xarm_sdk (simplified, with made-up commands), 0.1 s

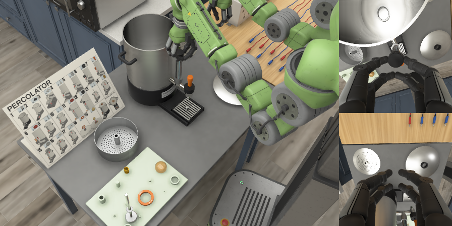R 494 -370 270, 0 0 -100, -97 26 0, 12, tips 19 -14 146, 18 14 147, -18 14 147, -18 -14 146. L 518 -55 328, 0 0 -100, -62 -79 0, 28, tips 19 22 146, 18 -22 146, -18 -7 140, -18 5 140. Base. Camera 137 813 1256, 26 -53 -81, -89 -45 1
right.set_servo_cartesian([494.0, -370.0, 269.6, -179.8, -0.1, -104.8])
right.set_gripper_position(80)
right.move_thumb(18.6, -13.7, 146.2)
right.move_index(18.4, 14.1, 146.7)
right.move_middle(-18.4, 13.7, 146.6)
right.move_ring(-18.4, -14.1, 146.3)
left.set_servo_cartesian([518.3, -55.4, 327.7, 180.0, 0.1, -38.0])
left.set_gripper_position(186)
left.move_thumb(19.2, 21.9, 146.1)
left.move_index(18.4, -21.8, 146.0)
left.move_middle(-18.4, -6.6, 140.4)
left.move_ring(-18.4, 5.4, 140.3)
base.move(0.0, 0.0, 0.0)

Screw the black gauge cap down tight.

right.set_servo_cartesian([493.7, -369.9, 269.7, -179.9, -0.2, -104.8])
right.move_middle(-18.4, 13.5, 146.6)
left.set_servo_cartesian([524.7, -50.8, 328.9, 180.0, 0.2, -63.5])
left.set_gripper_position(87)
left.move_thumb(18.2, 7.9, 142.1)
left.move_index(18.4, -2.8, 140.0)
left.move_middle(-18.4, -3.6, 140.4)
left.move_ring(-18.4, 2.4, 140.3)
base.move(0.1, 0.0, 0.0)
